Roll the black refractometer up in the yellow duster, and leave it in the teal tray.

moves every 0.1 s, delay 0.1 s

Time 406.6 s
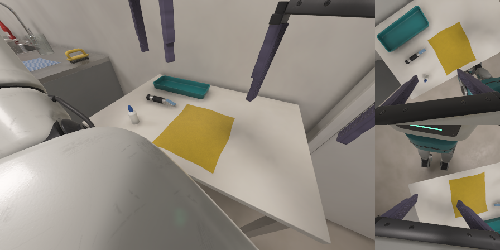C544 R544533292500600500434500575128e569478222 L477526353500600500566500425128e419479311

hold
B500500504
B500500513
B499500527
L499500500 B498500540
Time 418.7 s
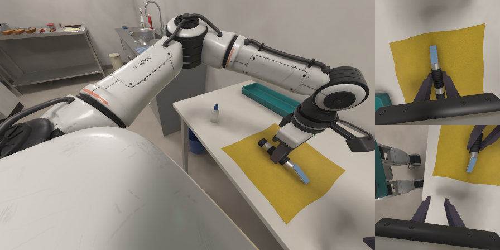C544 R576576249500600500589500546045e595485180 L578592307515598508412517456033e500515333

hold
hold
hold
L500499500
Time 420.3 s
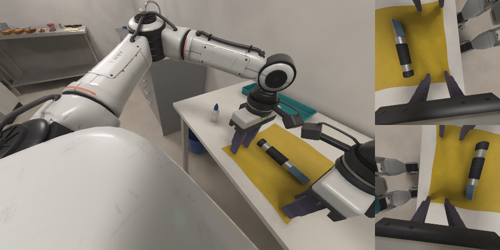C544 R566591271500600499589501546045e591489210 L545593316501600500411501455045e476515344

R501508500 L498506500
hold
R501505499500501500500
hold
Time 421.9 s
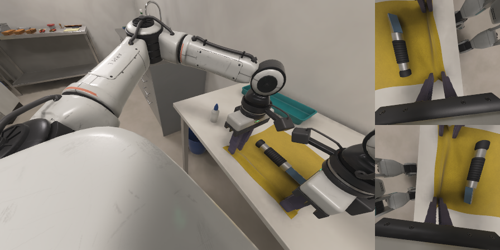C544 R566595272500600500589500545006e591490212 L544595316500600500411500455026e475516345

R501498500499500500495 L500504501500500500490
R501495500 L500500501500500500491
R500492500 L500497501500500500492
L500497501501500500492
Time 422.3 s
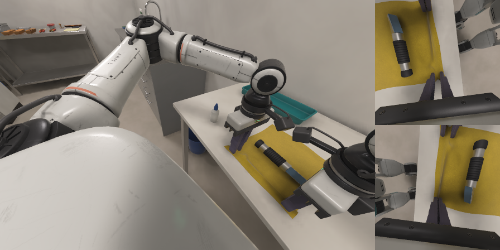C544 R566594272500600500589500545002e591490211 L544594316500600500411500455016e475516345

R500498500 L500498500
L500500500500500500495
L501500500
hold
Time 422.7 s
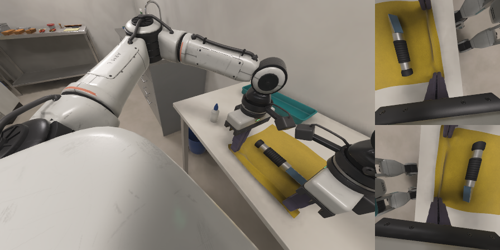C544 R566592272500600500589500545002e591489211 L543593316500600500411500455002e475516345

hold
hold
R504493502 L502494501
R509486504 L505487503
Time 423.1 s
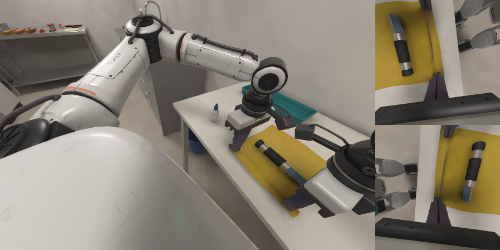C544 R566592272500600500589500545002e591489211 L544593316500600500411500455002e475516345

R518480508 L512480507
R526478513 L520476510e513489493
R532484517 L527481514e520491491
R535494518 L532489517e524498491
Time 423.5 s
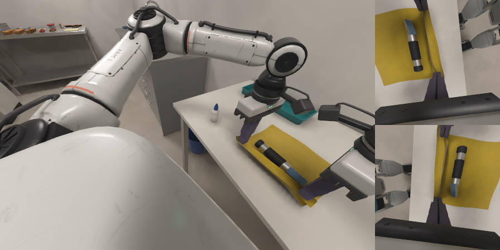C544 R575583277500600500589500545002e592489208 L551584320500600500411500455002e478513343

R534505517 L533498518e526503491
R530512515 L531505516e525505491
R523516512 L526511514
R515518508 L520516511
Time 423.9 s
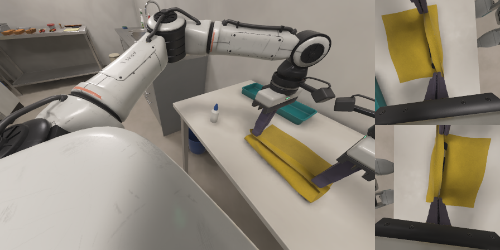C544 R589586284499600499589501545002e595495212 L564584327499600500411499455002e489513339

R508518504 L513518508
R503515501501500499514 L508518505501500499514
R501509500 L503516503501500500500
L500511500
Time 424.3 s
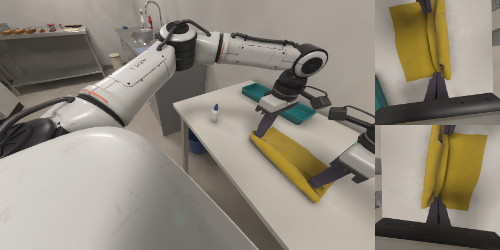C544 R592593285500600501589500545002e597500214 L570591330500600501411500455002e495518337

L500504500
hold
hold
hold
hold
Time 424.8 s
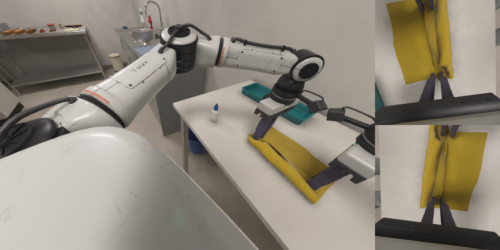C544 R592593285500600500589500545016e596500214 L570593330500600500411500455016e495519337

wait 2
L500499500
R500496500 L500495500
R500490500501502500500 L500489500
R500482502505505499500 L499481502500500499500
R499479503508507498500 L499475506499499498532e494488500
